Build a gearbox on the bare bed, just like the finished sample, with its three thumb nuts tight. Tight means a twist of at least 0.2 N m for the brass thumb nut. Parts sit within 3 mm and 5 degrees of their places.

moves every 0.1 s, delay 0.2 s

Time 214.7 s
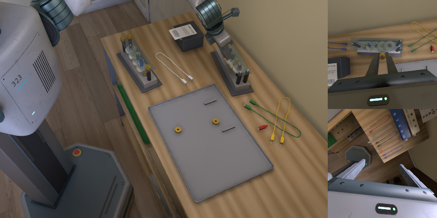C554 R418646258500600500474500403128e332580264 L556719480538591517540500408024e477632530

L505498566500508499500
L504500561500507500500
L502505547500506499500
L501510533
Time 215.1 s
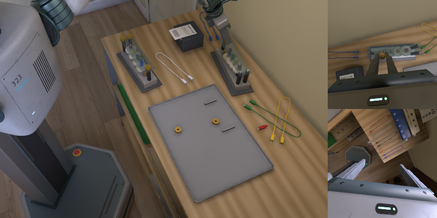C554 R418646259500600500474500403128e333580264 L558719502540591513530500405024e464638541

L500509518
L500505508501501500500
hold
hold
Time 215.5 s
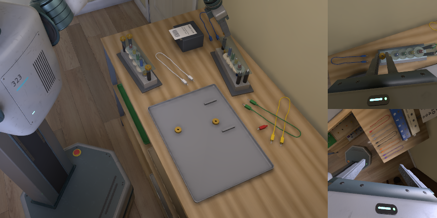C554 R418646259500600500474500403128e333580264 L560721515541591510525500403024e458641545

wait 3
L499499499
hold
hold
L499501499
L499504499499501500500
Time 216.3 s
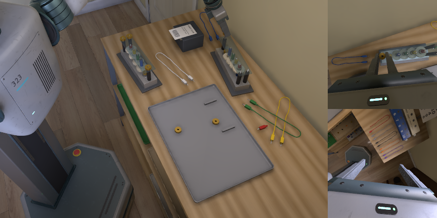C554 R418646259500600500474500403128e333580264 L560722515541591511525501403024e459641545

L499506499
L499506499
L499506500
L499505500
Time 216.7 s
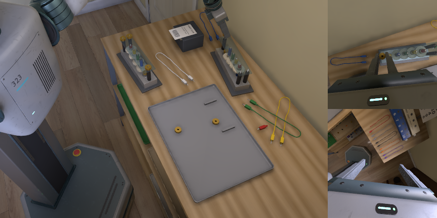C554 R418646259500600500474500403128e333580264 L560724515541591510524500403024e459641545

hold
hold
hold
hold
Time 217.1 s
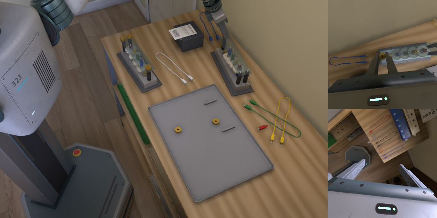C554 R418646259500600500474500403128e333580264 L560725515541591510524500403024e459642545

L499499499500500499510
L499499499500500499503
L498499499
L493501498
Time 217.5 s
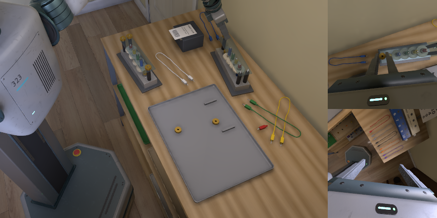C554 R418646259500600500474500403128e333580264 L560725515541591510524500403032e459642545

L488503496
L488503493
L492501492
L504500495
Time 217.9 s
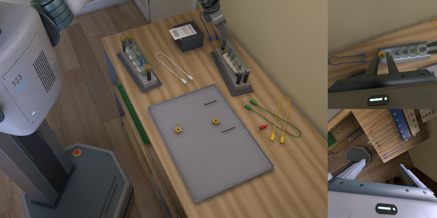C554 R418646259500600500474500403128e333580264 L558726514541590510524500403027e458642546

L514499499
L521498502e518492489
L523498504e518492489
L516498507e512496493
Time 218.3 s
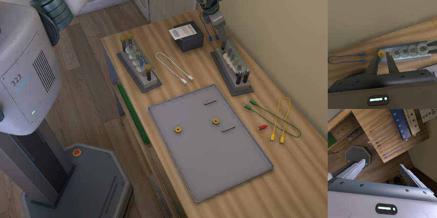C554 R417646259500600500474500403128e333580264 L559727514541591510525500403028e458643546

L505497509
L492497506
L481498501
L476498496
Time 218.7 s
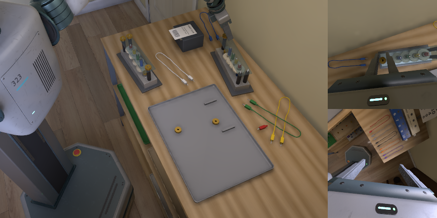C554 R418646259500600500474500403128e333579264 L564727516541591510524500403027e462641543

L475499494
L484499491
L495499489
L508499493
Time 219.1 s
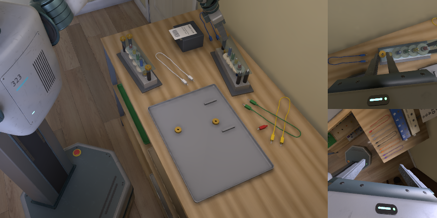C554 R417646258500600500474500403128e332579264 L557727515542590509524499403028e457642546

L518499499
L523498503500500500500
L524498505
L515498508
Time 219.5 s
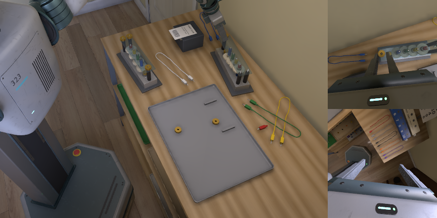C554 R418646259500600500474500403128e333579264 L559727514541591510525500403028e458642546

L504498509
L491498506
L481498501
L476498496500500500500
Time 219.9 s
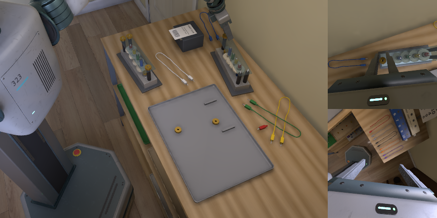C554 R418646258500600500474500403128e333579264 L564727516541591510524500403027e462642543

L475498494
L483499491
L494499489
L508499493e513493492
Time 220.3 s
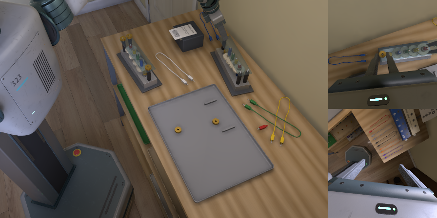C554 R417646258500600500474500403128e332579264 L557727515541591510524499403028e457643546

L518499498
L524498503
L524498505
L515498508
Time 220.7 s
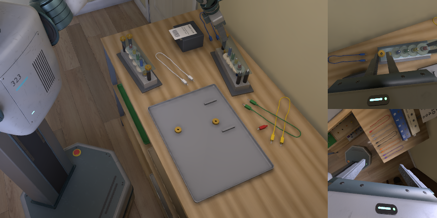C554 R418646259500600500474500403128e333580264 L559727514540591511525500403028e459642545

L504498510
L491498506
L481498501
L476498496
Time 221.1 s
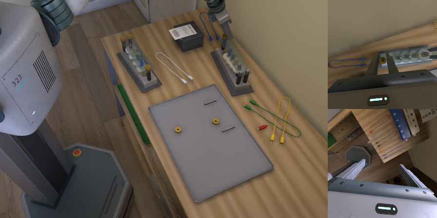C554 R418646258500600500474500403128e333580264 L564727516540591510524500403027e462641543

L475498494
L483499491
L494499489
L508499493
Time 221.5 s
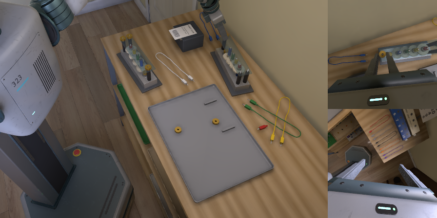C554 R417646258500600500474500403128e332580264 L557726515541590510524500403028e457642546

L518499499
L524499503
L524499505
L515499508
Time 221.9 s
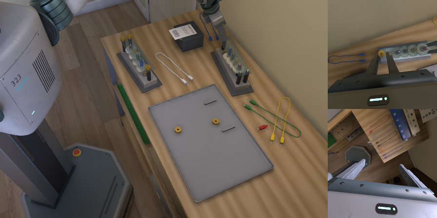C554 R418646259500600500474500403128e333580264 L559727514540591511525500403028e459642545

L504498509
L491497506
L481498501
L475498496
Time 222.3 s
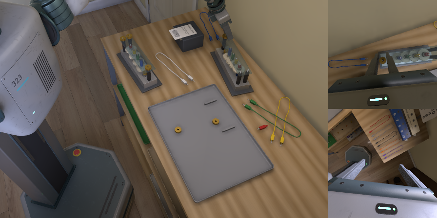C554 R418646259500600500474500403128e333580264 L564727516540591510524500403027e462642543

L475499494
L483499491e494498503
L495499489
L507499493
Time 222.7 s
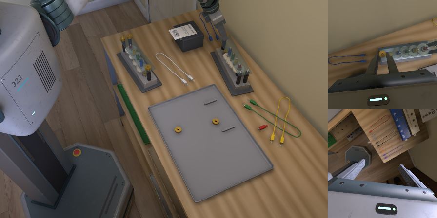C554 R418646258500600500474500403128e332580264 L557727515541590510524500403028e457643546

L518499498
L523499503
L524499505
L515498508
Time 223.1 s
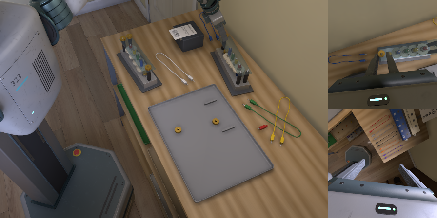C554 R418646259500600500474500403128e333579264 L559727514541591511525500403028e459642545

L505498510
L499498508
hold
hold
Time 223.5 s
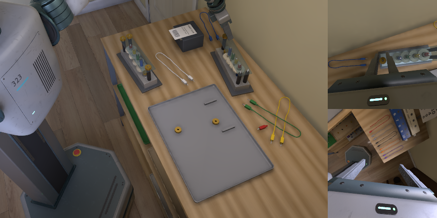C554 R418646259500600500474500403128e333580264 L564727516541591510524500403027e462641543

hold
hold
L490498500
L481498497
L475499495
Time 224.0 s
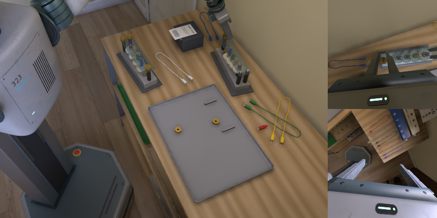C554 R418646258500600500474500403128e332580264 L564727517541591510524499403028e461642544

L474499494
L483499492
L494500490
L508500494
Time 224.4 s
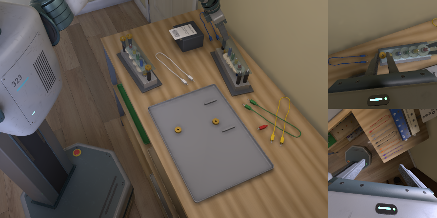C554 R418646258500600500474500403128e332580264 L558726515542590510524499403028e457643546

L518500499
L523499503e520493488
L523498505
L514498508
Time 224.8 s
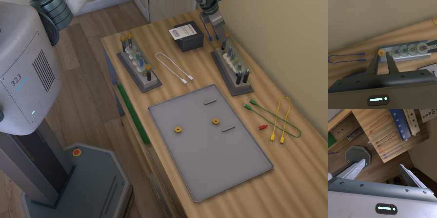C554 R418646259500600500474500403128e333579264 L558727514541591511525500403028e459642546

L504497510
L491498506
L481498501
L475499496
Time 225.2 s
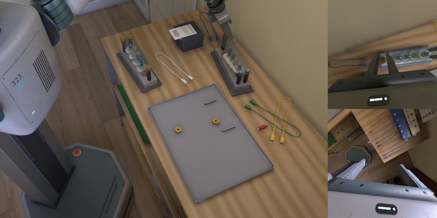C554 R418646259500600500474500403128e333579264 L564727516540591510524500403027e462641543

L475499494
L483499491
L494500489
L507500493
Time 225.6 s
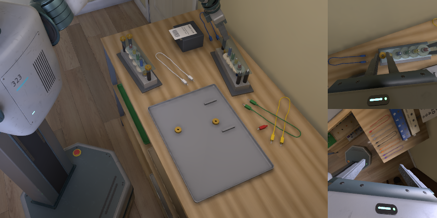C554 R418646258500600500474500403128e332579264 L558726515542590510524499403028e457642546

L517499498
L523498503
L524498505
L515498508
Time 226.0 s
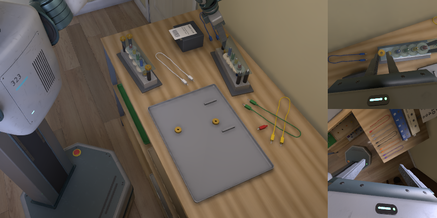C554 R418646259500600500474500403128e333579264 L558727514541591511525500403028e459642545

L504498509
L491498506
L481498501
L476498496
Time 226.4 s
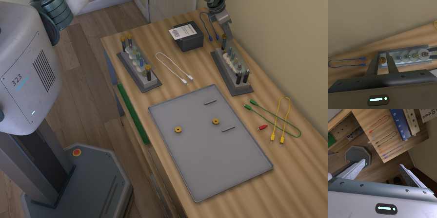C554 R418646259500600500474500403128e333579264 L564727516540591510524500403027e462642543

L475499494
L483499491
L494500489
L508499493e513493492
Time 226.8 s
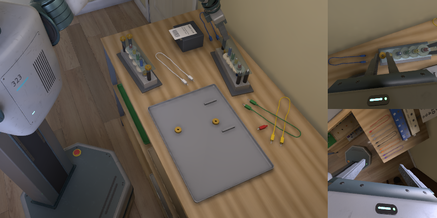C554 R418646258500600500474500403128e332579264 L558726515541591510524500403028e457643546

L518499498
L523498503
L523498505
L515498508
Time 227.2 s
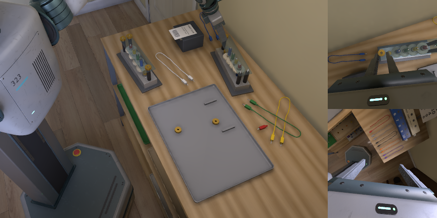C554 R418646259500600500474500403128e333580264 L558727514541591511525500403028e459642545

L504497509
L491497506
L481498501
L476498496
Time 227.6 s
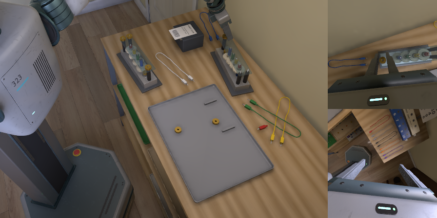C554 R418646259500600500474500403128e333580264 L564727516540591510524500403027e462641543

L476499494
L486499492
L499499491
L509499494
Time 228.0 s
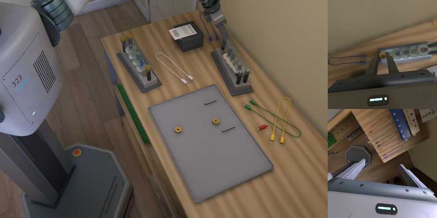C554 R418646258500600500474500403128e332580264 L558727515541590510524499403028e457642546

L515499498
L517499501
L516499502
L509498506
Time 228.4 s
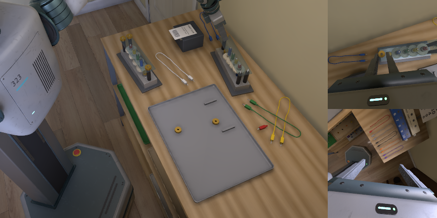C554 R418646259500600500474500403128e333580264 L559727514541591511525500403028e459642545

L501498508
L492498506
L486498502
L483499498
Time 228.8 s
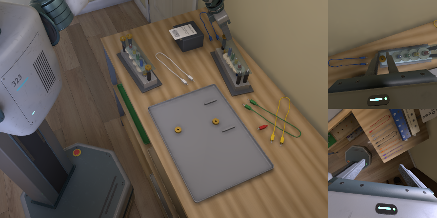C554 R418646259500600500474500403128e333580264 L563727516541591510524500403027e461642544

L483499496
L489499493
L497499490
L505499493e512494493
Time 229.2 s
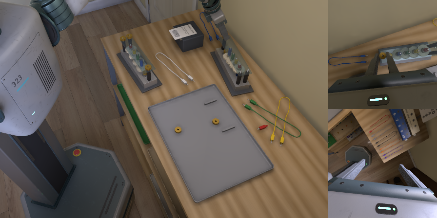C554 R418646258500600500474500403128e332580264 L559727515541591510524500403028e458643546

L512499497
L516499500
L517499502
L513499501
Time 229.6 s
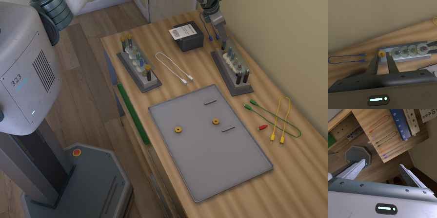C554 R418646259500600500474500403128e333579264 L558727514541591510525500403028e459642545

hold
hold
hold
hold
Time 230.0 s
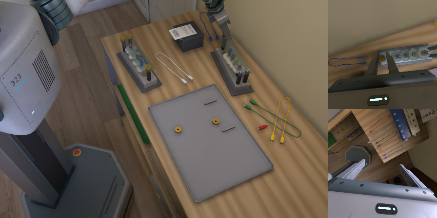C554 R418646259500600500474500403128e333579264 L562727515540591511525501403028e462641543

hold
L500498496499497499500
L499498497499493499500
L496498497499488499500
L494498496500484499500
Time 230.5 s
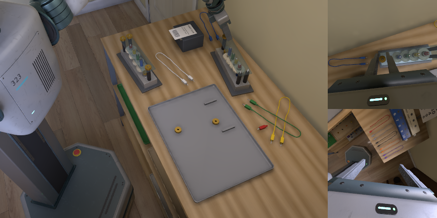C554 R418646259500600500474500403128e333579264 L563727515540591511526501404028e462641543

L492498496500481499500
L492497496500481500500
L493497497499483500500
L494497498499486500500
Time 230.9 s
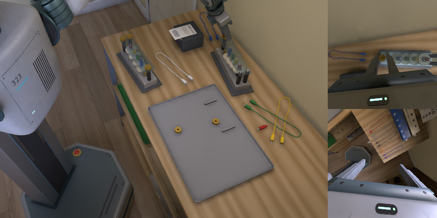C554 R418646259500600500474500403128e333579264 L561727515538590519543501410028e464641542

L495498498
hold
hold
hold
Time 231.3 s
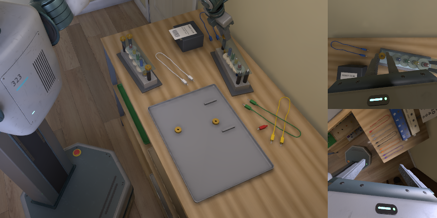C554 R418646259500600500474500403128e333579264 L560727515535591523555500417027e466640541

hold
L499499500500500500473
hold
hold
hold
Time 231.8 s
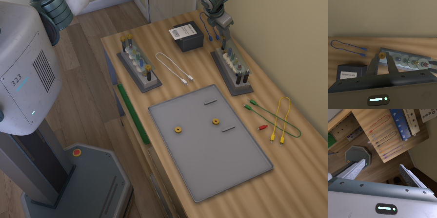C554 R418646259500600500474500403128e333579264 L559727515535591524556500417024e466640541

L499499500500504500500
L499499500500511500500
L500499500500518500500
L499499499500523500500
L499499499500521500500e487501508
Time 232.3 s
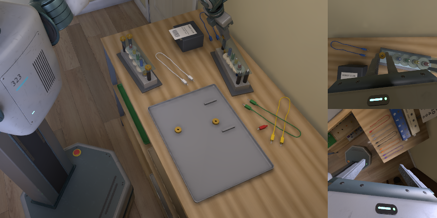C554 R418646259500600500474500403128e333579264 L559727515536591522553500415024e465641541

hold
hold
hold
hold
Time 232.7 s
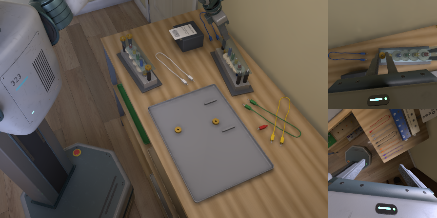C554 R418646259500600500474500403128e333579264 L559727515540591514533500406024e461641544

hold
L500499500500507500500
L500499499500513500500
L500499500500512499500
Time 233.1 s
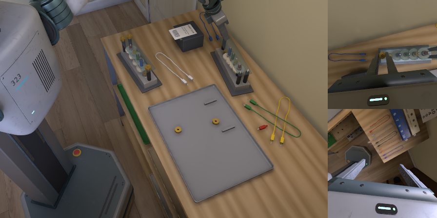C554 R418646259500600500474500403128e333579264 L559727515540591513532500405024e460641544

L500499500500508499500
hold
hold
hold
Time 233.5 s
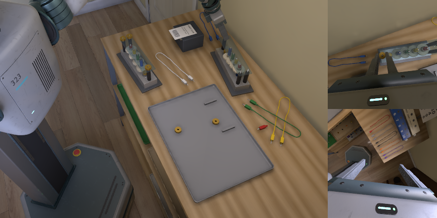C554 R418646259500600500474500403128e333579264 L559727515541591509521500402024e458642546

hold
L499499499500508500500
L499499499500516500500
L499499499500522500500
L499499499500524500500
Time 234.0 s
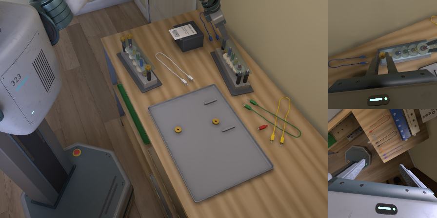C554 R418646259500600500474500403128e333579264 L559727515542591507517500401024e458642546

L500499499500524500500
L499499499500524500500
L499498499500524499500
L499498499500523499500
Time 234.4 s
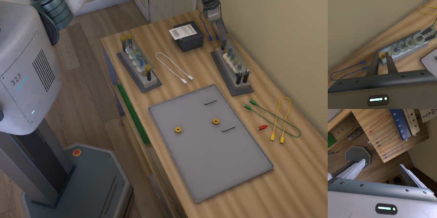C554 R418646259500600500474500403128e333579264 L559727515542591496491500400024e455643548

L500498499500517499500
hold
hold
L499498499
